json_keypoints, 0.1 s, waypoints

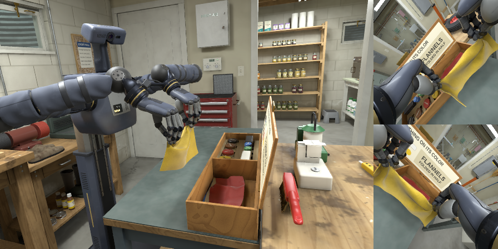R 534 -277 226, 14 2 -99, 94 30 14, 0, tips 13 48 121, 18 56 125, 2 57 125, -13 51 122, -28 53 110. L 522 -103 227, 14 2 -99, -97 20 -13, 0, tips 17 -37 125, 21 -52 126, 8 -49 126, -13 -47 122, -28 -49 110. Base. Camera 863 -846 432, -42 87 -25, 91 42 -7
{"right": {"points": [517.3, -278.8, 345.0, 524.6, -279.6, 224.8, 543.4, -273.5, 227.5], "thumb": [13.0, 47.8, 121.1], "index": [17.8, 56.0, 125.3], "middle": [2.3, 57.3, 125.4], "ring": [-12.5, 50.8, 121.9], "little": [-28.1, 52.8, 109.6]}, "left": {"points": [505.0, -105.6, 345.4, 512.0, -100.9, 225.3, 531.4, -104.9, 227.9], "thumb": [16.7, -36.6, 125.1], "index": [20.6, -51.6, 126.0], "middle": [8.2, -49.4, 126.4], "ring": [-12.9, -46.6, 122.1], "little": [-27.7, -48.9, 109.5]}, "base": [0.0, 0.0, 0.000]}

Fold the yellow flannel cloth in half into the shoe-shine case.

{"right": {"points": [517.3, -278.6, 345.0, 524.6, -279.6, 224.8, 543.4, -273.4, 227.5], "thumb": [19.6, 71.5, 107.8], "index": [20.1, 38.0, 117.0], "middle": [4.3, 47.4, 120.8], "ring": [-12.5, 50.7, 121.9], "little": [-27.8, 54.6, 109.6]}, "left": {"points": [506.2, -102.8, 345.3, 513.3, -98.4, 225.2, 532.6, -102.5, 227.9], "thumb": [19.7, -74.7, 105.4], "index": [19.1, -28.7, 115.1], "middle": [4.6, -38.3, 120.4], "ring": [-12.9, -46.5, 122.1], "little": [-27.1, -49.4, 109.4]}, "base": [0.0, 0.0, -0.016]}
